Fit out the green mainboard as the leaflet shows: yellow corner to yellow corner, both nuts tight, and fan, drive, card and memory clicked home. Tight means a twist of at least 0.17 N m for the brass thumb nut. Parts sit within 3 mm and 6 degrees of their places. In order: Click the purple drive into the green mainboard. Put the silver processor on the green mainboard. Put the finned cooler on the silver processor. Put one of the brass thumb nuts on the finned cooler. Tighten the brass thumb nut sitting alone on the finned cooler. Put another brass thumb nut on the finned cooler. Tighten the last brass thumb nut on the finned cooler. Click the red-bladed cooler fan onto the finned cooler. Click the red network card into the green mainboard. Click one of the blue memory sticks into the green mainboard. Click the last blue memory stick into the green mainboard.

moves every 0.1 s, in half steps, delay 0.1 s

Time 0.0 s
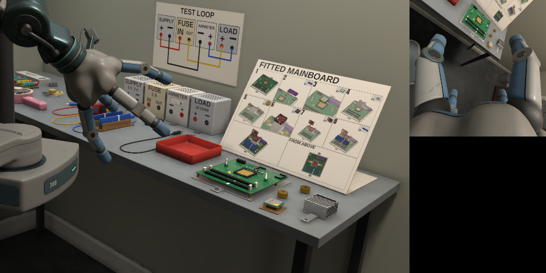C517 R475566479560566545561497421160t500407658i593500658m500593658r407500658e390512489

hold
R502500503
R514502512498500501500
R535508529496500505500
R555512549493502508500
R567516567492504509500
R570518585489504509500
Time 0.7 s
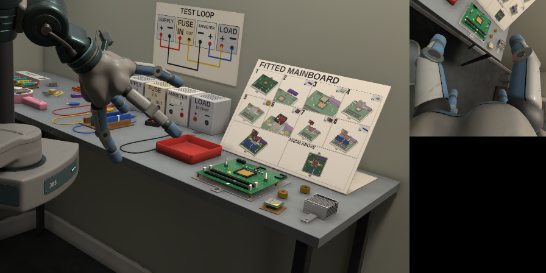C517 R483568486558570542561497421160t500407658i593500658m500593658r407500658e394511493

R569522596486504508500
R559522603483504508500
R543520603482504503500
R530516595483506501500
R517512585483506498500
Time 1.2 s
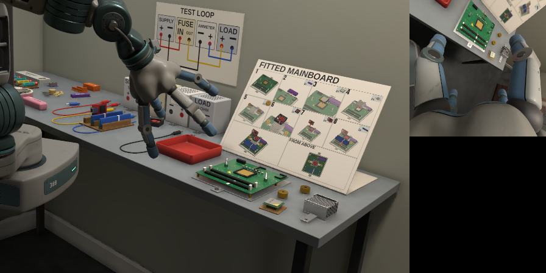C517 R498574512555578531559491420160t500407658i593500658m500593658r407500658e394511502

R508510572485504497500
R503508556486504495500
R499504538489502496500
R498502527493502498500
R498500514496502498500
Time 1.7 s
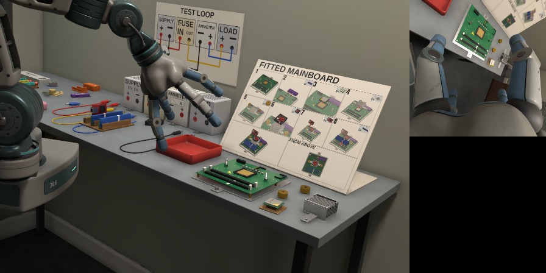C517 R500576527558579519555479419160t500407658i593500658m500593658r407500658e392513500

R499502506499500498500
hold
hold
hold
Ri502500499r498500499
Ri510500495r490500495
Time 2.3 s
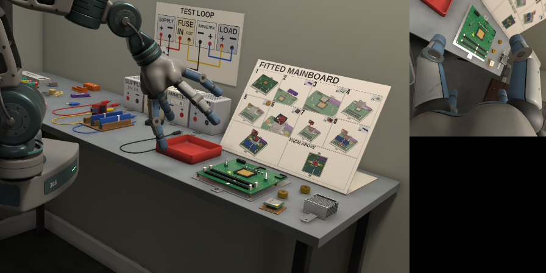C517 R500576528559579519555478419160t500407658i593500657m500593658r407500658e392513499

Ri519500490r481500490
Ri519500490r481500490
Ri520500487r480500487
Ri514500490r486500490
hold
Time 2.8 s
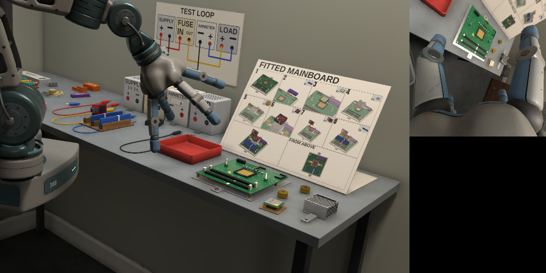C517 R500576528559579519555478419160t500407658i616500645m500593658r384500645e392513499

Ri506500494r494500494
hold
B498500503
B492500512
B484500526
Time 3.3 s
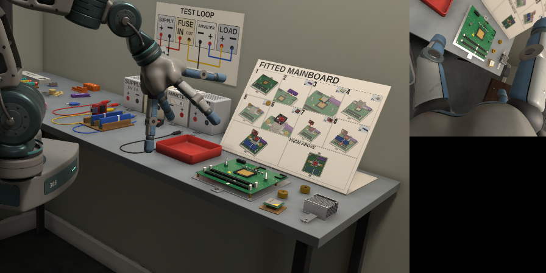C517 R499576529558579519556478420160t500407658i624500638m500593658r376500638e391513500

R497498502 B475499540
R500498503 B467498551
B461498560
B457497565
R498500501 B453497571
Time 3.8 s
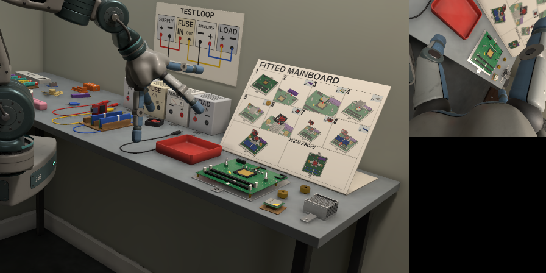C517 R484576552554579529569478431160t500407658i624500638m500593658r376500638e382513505

B451497573
B451497573
B453497572
B456497568
B460497560
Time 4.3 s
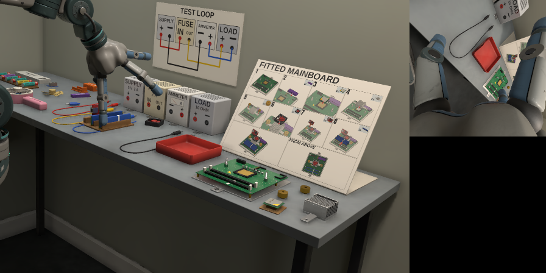C517 R451576582544579543585478453160t500407658i624500638m500593658r376500638e366513508

R502500499 B466498550
B474499538
R503500498 B482499526
B490499515
R503500498 B500499508
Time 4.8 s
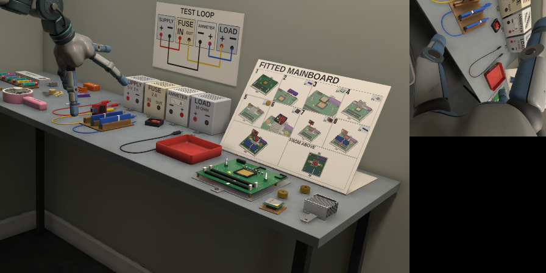C517 R429576594537579549592478467160t500407658i624500638m500593658r376500638e358513508

B511500515
R502502503 B522500531
B533501549
B541502561
B547503569
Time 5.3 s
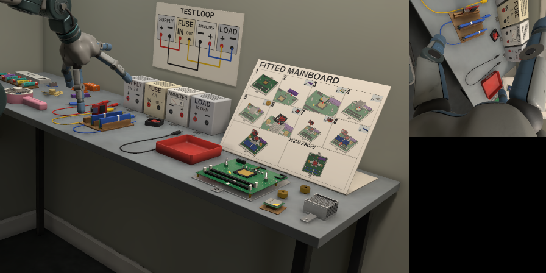C517 R432576609532579553595478476160t500407658i624500638m500593658r376500638e373513519

B550503572
R498500501 B550503571
R498500501 B547503568
B542503560
B534502548
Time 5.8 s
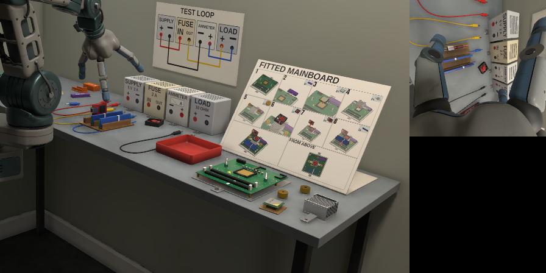C517 R432576650517579559598478501160t500407658i624500638m500593658r376500638e398513547

B523501532
R500498497 B512501516
R501498494
hold
hold
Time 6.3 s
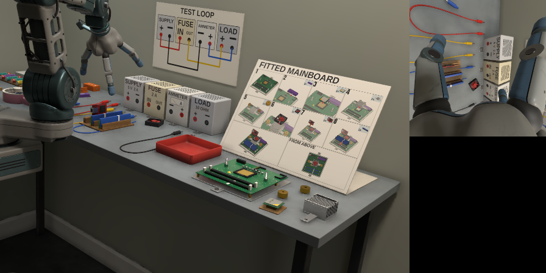C517 R430576662512579560597478509160t500407658i624500638m500593658r376500638e403513554

hold
hold
R500500500
hold
hold
R485502527495490494500t500507500m500493500 B500500500
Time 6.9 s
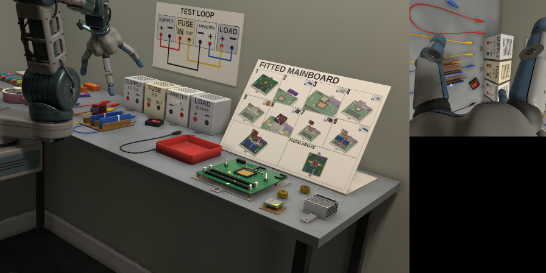C517 R430576662512579560597478510160t500407658i624500638m500593658r376500638e403513554

R469506554490480487500t500512500m500488500
R461508568487474483500t500511500
R463506564485470481500t500511499m500489499
R465504560484468482500t500511500m500489500
R468506560485466484500t500511500m500489500
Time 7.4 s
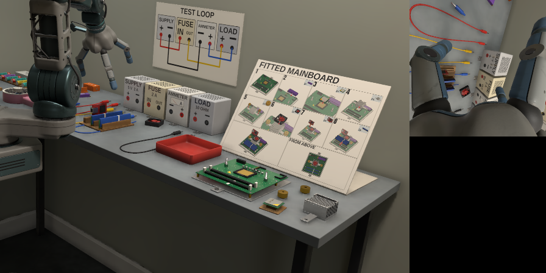C517 R421578677510584553588467535135t500423657i624500638m500578658r376500638e407511572

R470504556486466485500t500512500m500488500
R471504550486466485500t500512500m500489500
R472504549489464486500t500511500m500489500
R472506549489464486500t500512500m500489500
R472504546490464487500t500512500m500488500
